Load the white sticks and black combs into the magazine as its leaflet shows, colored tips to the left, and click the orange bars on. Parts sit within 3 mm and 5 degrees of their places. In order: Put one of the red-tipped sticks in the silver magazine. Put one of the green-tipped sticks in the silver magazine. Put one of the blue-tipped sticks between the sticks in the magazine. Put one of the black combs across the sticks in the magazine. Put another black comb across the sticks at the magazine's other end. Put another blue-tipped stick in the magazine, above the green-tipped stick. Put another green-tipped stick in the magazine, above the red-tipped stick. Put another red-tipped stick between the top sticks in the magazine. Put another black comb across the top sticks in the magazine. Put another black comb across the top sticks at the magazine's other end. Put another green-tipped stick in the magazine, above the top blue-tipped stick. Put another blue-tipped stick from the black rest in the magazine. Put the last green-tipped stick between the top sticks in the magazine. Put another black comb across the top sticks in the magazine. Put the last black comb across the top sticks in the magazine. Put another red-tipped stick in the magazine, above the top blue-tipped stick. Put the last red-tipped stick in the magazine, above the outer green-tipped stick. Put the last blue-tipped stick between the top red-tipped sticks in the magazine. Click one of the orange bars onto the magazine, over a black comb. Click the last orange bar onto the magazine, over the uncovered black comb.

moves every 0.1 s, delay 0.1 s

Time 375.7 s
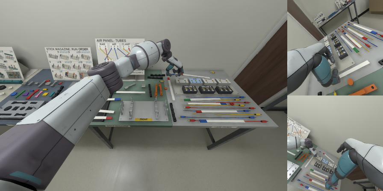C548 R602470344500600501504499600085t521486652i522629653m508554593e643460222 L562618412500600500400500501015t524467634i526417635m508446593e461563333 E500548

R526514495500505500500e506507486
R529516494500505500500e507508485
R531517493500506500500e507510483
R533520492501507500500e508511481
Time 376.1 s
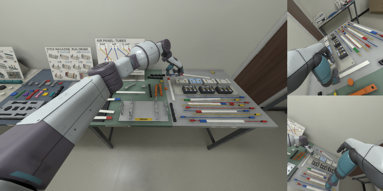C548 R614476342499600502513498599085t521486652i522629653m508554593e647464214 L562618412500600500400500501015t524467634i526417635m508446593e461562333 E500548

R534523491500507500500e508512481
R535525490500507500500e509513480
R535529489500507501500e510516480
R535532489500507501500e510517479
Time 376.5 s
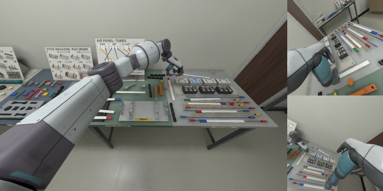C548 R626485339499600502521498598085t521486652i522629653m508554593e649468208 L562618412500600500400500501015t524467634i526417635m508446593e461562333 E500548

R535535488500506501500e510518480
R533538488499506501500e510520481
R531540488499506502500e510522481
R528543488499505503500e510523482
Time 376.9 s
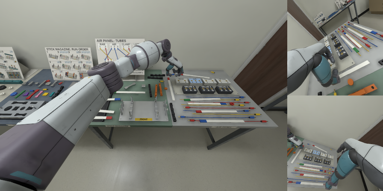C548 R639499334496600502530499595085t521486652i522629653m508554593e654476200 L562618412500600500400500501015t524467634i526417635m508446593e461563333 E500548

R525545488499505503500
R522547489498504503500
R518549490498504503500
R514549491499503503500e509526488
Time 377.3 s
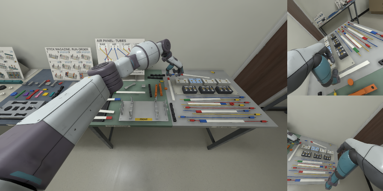C548 R649518329491600501535502593085t521486652i522629653m508554593e658486193 L562618412500600500400500501015t524467634i526417635m508446593e461563333 E500548

R509550492499502503500e509528489
R505550493499501503500e509528492
R501550494498501504500e509528494
R497549495498500504500e509528496
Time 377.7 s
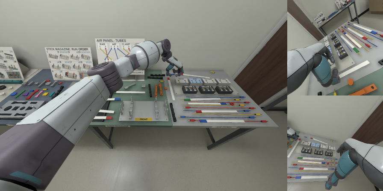C548 R652538326486599501538505592085t521486652i522629653m508554593e662497188 L562618412500600500400500501015t524467634i526417635m508446593e461563333 E500548

R493549496498499503500e508528498
R491548498499498503500e507527499
R490547499499497502500e507526500
R489546500500496500500e506523501
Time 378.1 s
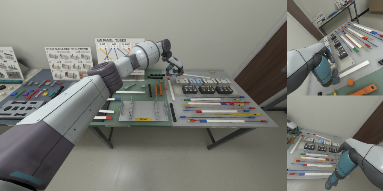C548 R649557325481598499536508593085t521486652i522629653m508554593e665507187 L562618412500600500400500501015t524467634i526417635m508446593e460562333 E500548

R489547500500494499500e506523502
R490546501501493497500e505522503
R491543502501492496500e504518504
R492541501501491495500e503515504
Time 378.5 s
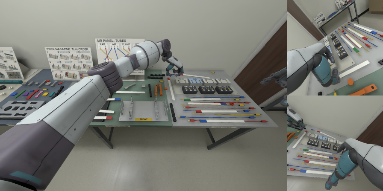C548 R645576325484599498528507596085t521486652i522629653m508554593e667517188 L562618412500600500400500501015t524467634i526417635m508446593e461563333 E500548

R492538501501490494500e503515505
R492534501502491494500e503514503
R492531501502491495500e503514502
R492527500502492495500e502511503
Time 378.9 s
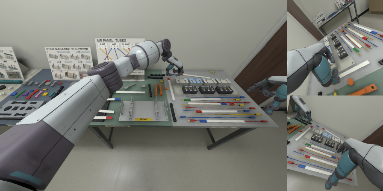C548 R642591326492600498516503599085t521486652i522629653m508554593e668523189 L562618412500600500400500501015t524467634i526417635m508446593e460563333 E500548

R493524500502492496500e501508504
R493520500501493496500e501505504
R493516500501494497500e501506502
R494512500501496498500e501506501
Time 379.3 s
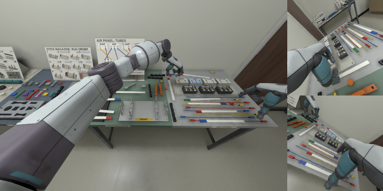C548 R640600326498600499505501600085t521486652i522629653m508554593e669527191 L562618412500600500400500501015t524467634i526417635m508446593e461563333 E500548

R496509500501497499500e501504500
R498506500e500502502
R499503499500499499500
R500502499
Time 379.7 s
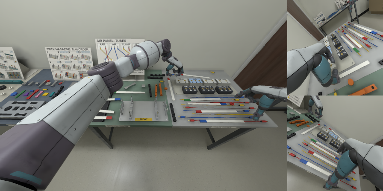C548 R638603326500600500502500600085t521486652i522629653m508554593e669528191 L562617412500600500400500501015t524467634i526417635m508446593e461562333 E500548

hold
hold
hold
hold
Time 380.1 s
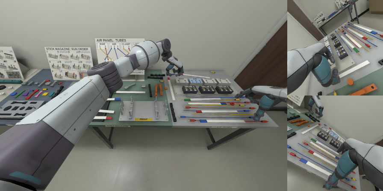C548 R638603326500600500501500600085t521486652i522629653m508554593e669528191 L562617412500600500400500501015t524467634i526417635m508446593e460562333 E500548

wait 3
R499508500t500502501i500491502 L501507493
R498518500t500506501i500487502 L503514486
R496530500t500509501i500486501 L504526481500501500500
R495537500t500511501i500488500 L505531481
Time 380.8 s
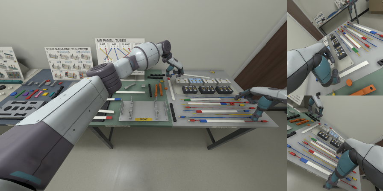C548 R638607326500600500502500600077t521489652i522618654m508554593e670528193 L563621408500600500400500501015t524467634i526417635m508446593e457566333 E500548

R495544500t500511501i500490500 L503536484e494519495
R495545500i500490497e503509515 L502533490
R495544500t499504499i500490492 L501525495
R495542500t500506499i502490486 L501519497
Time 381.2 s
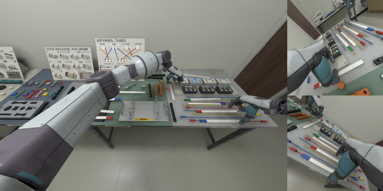C548 R636623326500600500502500600058t522502654i522606654m508554593e671530197 L564633403500600500400500502015t524467634i526417635m508446593e456572331 E500548

R496535499t500509499i503491484 L501509499
R497525500t500508498i502491489
R499513500t500509493i501491496
R499505500t502510485i501492499 L499500500
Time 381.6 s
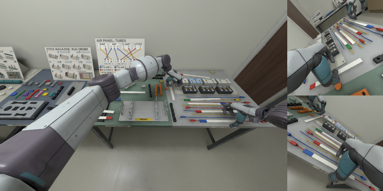C548 R634637326500600500501500600042t521511653i525592636m508554593e672533203 L564638403500600500400500502015t524467634i526417635m508446593e456575330 E500548

Rt503511482
Rt502510487
Rt500509494i500499500
Rt500503501
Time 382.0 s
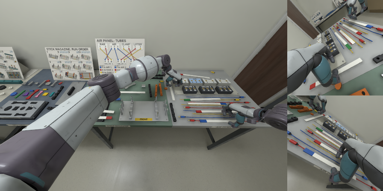C548 R634638327500600500501500600024t524525635i526584635m508554593e672534204 L564638403500600500400500502015t524467634i526417635m508446593e456575331 E500548

Rt500498502i500497499m500500498
Rt500500499i500499500m500501500
Rt500505498
Rt500503498i500499500
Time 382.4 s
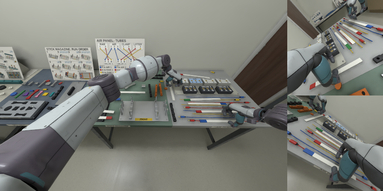C548 R634638327500600500501500600020t524528634i526582635m508554592e672534204 L564638403500600500400500502015t524467634i526417635m508446593e456575331 E500548

Rt501504499i501497499m500500497
R500503501t500502500i500501500m500499500 L500503501
R499508504500500501500t500501500i499500500 L499508502500501500500
R499515507t499501500i499502501m500500502 L499514503
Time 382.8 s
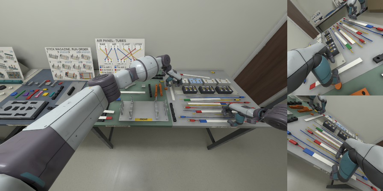C548 R634639327500600500501500600015t524532633i526582635m508554592e672534204 L564639403500600500400500502015t524467634i526417635m508446593e456575331 E500548

R499520508t500501500 L499519504500501501500e509503498
R499523507 L500521504e509500499
R499523504 L500520503e507499500
R500520501 L500517501e505503498
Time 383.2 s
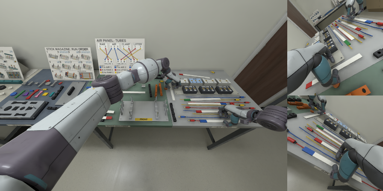C548 R633647329499600500501500600015t524533633i526583635m508554593e672536209 L564646404500600500400500504015t524467634i526417635m508446593e460576330 E500548

R499517499 L499514500e504505497
R500513499 L499511499e503505497
R501510500 L499509500
R500506500 L500506500
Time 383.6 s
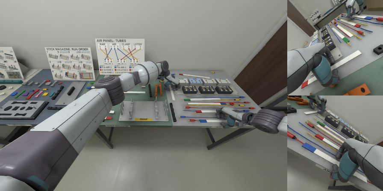C548 R634653330499600500501500600014t524534633i526582634m508554593e673539214 L564651404500600500400500504015t524467634i526417635m508446593e462578329 E500548

Ri500501501
R500505499
Ri500502502 Li499499501
hold
Rt500501501i500500502 Lt500498500i500500501
R500505500t500504501i500497502 Lt500495500i500504501
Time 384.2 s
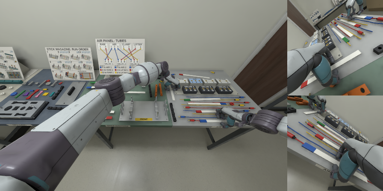C548 R634653330499600501502499600014t524534633i526583634m508554593e673539214 L564652405500600500400500503015t524467634i526418634m509446593e462578329 E500548

hold
Rt500504500i500496501 Li501504501
Ri500496501 Lt500498500i501504501
Li501504501
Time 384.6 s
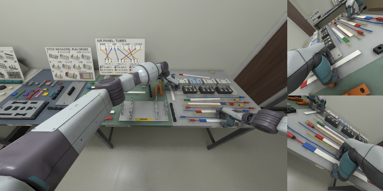C548 R634653330499600501502499600008t524538633i526579634m508554593e673539214 L564652405500600500400500503008t524462634i527422635m509446593e463578329 E500548

Rt500501500i500497501 Lt500498500i500504501
Rt500502500i500497501 Lt500497499i500504500
Ri500502501 Lt500501499i499500500
Rt500499500i500500501m500500499 Lt500498498i500502499m500500499
Rt500501499i500499500m500500497 Lt501495497i501504497m500501496
Rm500499496 Lt501493497i501506497
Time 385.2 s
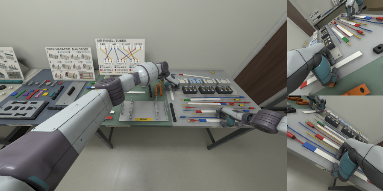C548 R634653330499600501502500600005t524540632i527576634m508554593e673539214 L564652404500600500400500504005t524461633i527426635m509446593e462578329 E500548

Rt500502500i500498501m500500496 Lm500500496
Ri500498501m500500496 L500501501t501492497m500500496
Lm500500496
Rm500500498 Lm500500496
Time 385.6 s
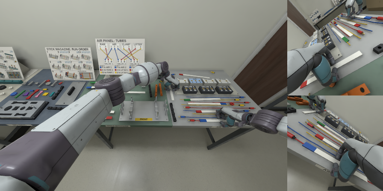C548 R634653330499600501501499600005t524539632i527575634m508554587e673539214 L564652405500600500400500504004t524461633i527426635m509446587e462578329 E500548

hold
Lm500500496
L501500501
L501497501i501507498m500500497
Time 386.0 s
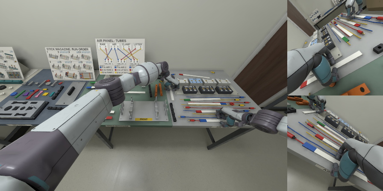C548 R634653330499600501501499600005t524539632i527575634m508554586e673539214 L564652405500600500400500504004t524461633i527426635m509446583e462578329 E500548

L501490500501500500500m500499498
L500480500503500500500
L499470499504500500500t500493497i501507496m500498498
L499462497506499499500e470481508
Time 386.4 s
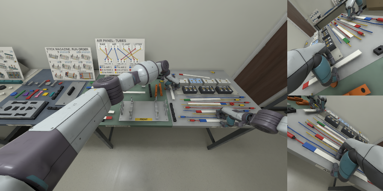C548 R633653330499600501501499600005t524539632i527575634m508554586e673539214 L564648404500600502400500504005t524461633i527426636m509446580e460577330 E500548

L496456493506496499500
L490451487506491500500
L484450479504485500500
L479452472502480499500e441465503
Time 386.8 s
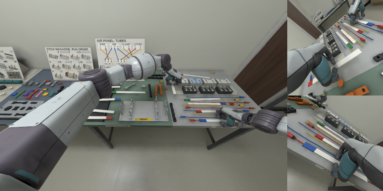C548 R633653330499600501501499600005t524539632i527575634m508554586e673539214 L562632402499599511400500497005t524461633i527426636m509444578e445568333 E500548

L474461467500477499500e444475498
L470473464499474500500e449490493
L469485461499471500500e455500490
L467494460500469500500
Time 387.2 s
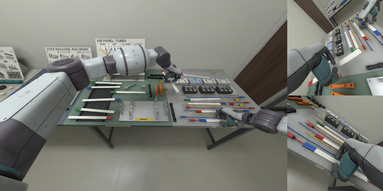C548 R634653330499600501501499600005t524539632i527575634m508554586e673539214 L551616390496599513406501467005t524461633i527426636m509444578e423558333 E500548

L467499458500469501500
L466502458499469502500
L467501458499469502500
L466501459500468502500e487505495
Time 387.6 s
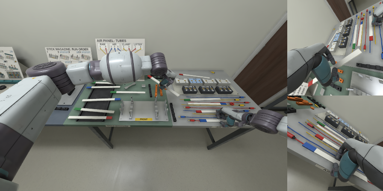C548 R634653330499600501501499600005t524539633i527575634m508554586e673539214 L537614373492599511428501431005t524461633i527426636m509444578e409560328 E500548

L466502458500468502500e493505496
L466503459499468503500e497498499
L467504460498469503500e502499501
L468507461499470503500e504504501
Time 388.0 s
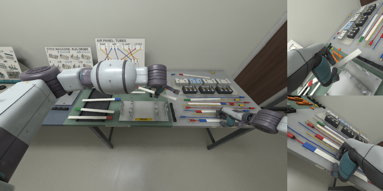C548 R634653330499600501501499600005t524539633i527575634m508554586e673539214 L523614356488599507464502407005t524461633i527426636m509444578e403562326 E500548

L471509465499473503500e506506501
L478507474499479503500e507495504
L486505484498486503500e507490505
L494504493e507493504
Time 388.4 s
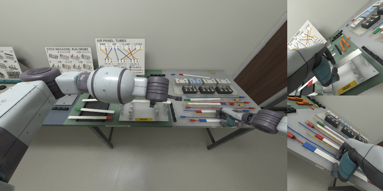C548 R634653330499600501501499600005t524539633i527575634m508554586e673539214 L510616341486599502502502400005t524461633i527426636m509444578e403562326 E500548

hold
L501502500499500502500
hold
hold
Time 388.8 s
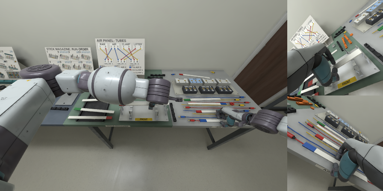C548 R634653330499600501501499600005t524539633i527575634m508554586e673539214 L509617340484599500505501400005t524461633i527426636m509444578e404561327 E500548

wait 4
L501500501
L501501501
hold
hold
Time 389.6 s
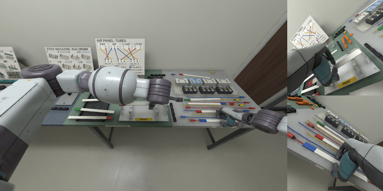C548 R634653330499600501501499600005t524539633i527575634m508554586e673539214 L509617340484599500505501400005t524461633i527426636m509444578e405561327 E500548

hold
L501502501e501495501
L501506501e502491502
L501509502500500501500e503490503
L500512501e503493502
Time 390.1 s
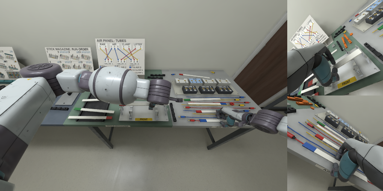C548 R634653330499600501501499600005t524539633i527575634m508554586e673539214 L510618340484599500505501400005t524461633i527426636m509444578e405559327 E500548

L500513502500500501500e503497502
L500514502500500501500
L501515502
L500515502500500501500
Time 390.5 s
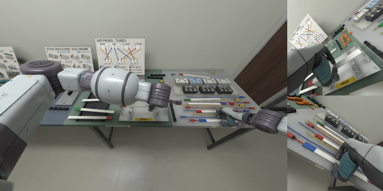C548 R634653330499600501501499600005t524539633i527575634m508554586e673538213 L509623341482598500505501400005t524461633i527426636m509444578e406558328 E500548

L500516501
L500517501500500501500
L501520500e502508499
L501523500e502508498
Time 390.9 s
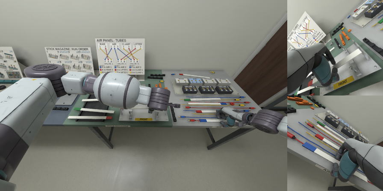C548 R634653330499600501501499600005t524539633i527575634m508554586e673538213 L509629341481598500505501400005t524461633i527426636m509444578e407562327 E500548

L501525500e502511498
L500527500e501514497
L500527500e501514497
L501522501
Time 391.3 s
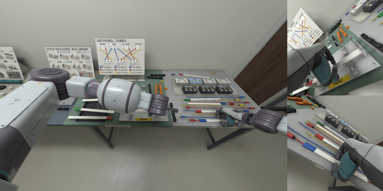C548 R634653330499600501501499600005t524539632i527575634m508554586e673539214 L509639341481598500505501400005t524461633i527426636m509444578e407566327 E500548

L501517500
L500511500
hold
hold
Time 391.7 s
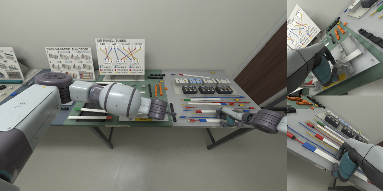C548 R634653330499600501501499600005t524539633i527575634m508554586e673539214 L509646341481598500505501400005t524461633i527426636m509444578e408570326 E500548

L501500500
hold
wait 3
Lt501497499i501504498
Lt501500500i500501500
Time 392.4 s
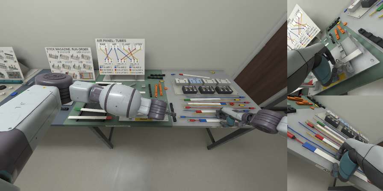C548 R634653330499600501501499600005t524539633i527575634m508554586e673539214 L509646341481598500505501400005t524461633i527426636m509444578e408570326 E500548

Lt500501500i500499500
hold
Lt500502500i500498500
Lt500504500i499494500m500501506
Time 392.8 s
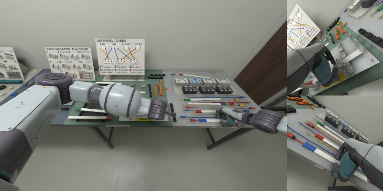C548 R634653330499600501501499600005t524539633i527575634m508554586e673539214 L509646341481598500505501400007t524462634i527426636m509444578e408570326 E500548

Lt500503500m500502509
Lt500501500m500502509
Lt500499500m500500507
Lm500499505
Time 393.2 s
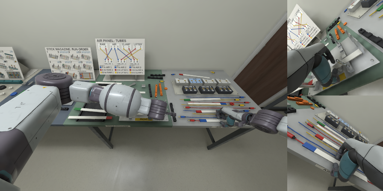C548 R634653330499600501501499600005t524539633i527575634m508554586e673539214 L509646341481598500505501400011t524465633i526420636m509446588e408570326 E500548

L500496500m500499504
L500488500
L500477501e499486504
L501467501e499481505
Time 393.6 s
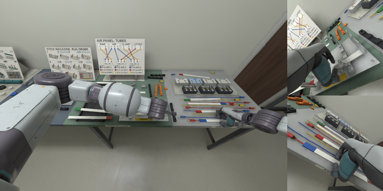C548 R634653330499600501501499600005t524539633i527575634m508554586e673539214 L509643341481598500505501400011t524464633i526420636m509445593e408570326 E500548

L499462503e496478504
L497462506e492479502
L490471516499501499500e484480498
L482482527499501498500e473484492
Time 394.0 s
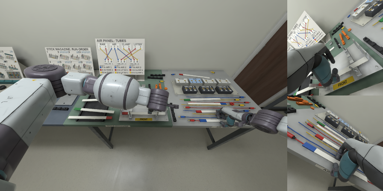C548 R633653330499600501501499600005t524539633i527575634m508554586e673539214 L508629343481598500505501400011t524464633i526420636m509445593e406562327 E500548

L473492538500501497500e463488486
L466498547500501495500e458491481
L463502551500501494500e457494479
L462502553500501494500e460495478
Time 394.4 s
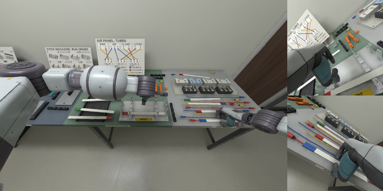C548 R634653330499600501501499600005t524539633i527575634m508554586e673539214 L498626358486599500503500400011t524464633i526420636m509445593e393556323 E500548

L463502553501502495500e466496479
L463502553501502494500e470496480
L463506551501501494500e474499482
L463510550501501494500e479502485
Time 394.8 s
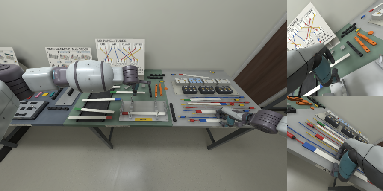C548 R633653330499600501501499600005t524539633i527575634m508554586e673539214 L483626379493600500501500400011t524464633i526420636m509445593e380554315 E500548

L468516544501501495500
L475521535500501496500
L484523523
L492521513
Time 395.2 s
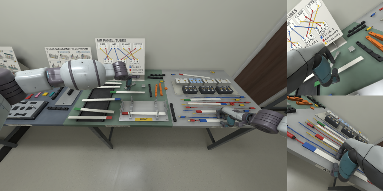C548 R634653330499600501502499600005t524539633i527575634m508554586e673538213 L472632395499600499500499400011t524464633i526420636m509445593e374555310 E500548

L497516505501500499500
hold
hold
hold
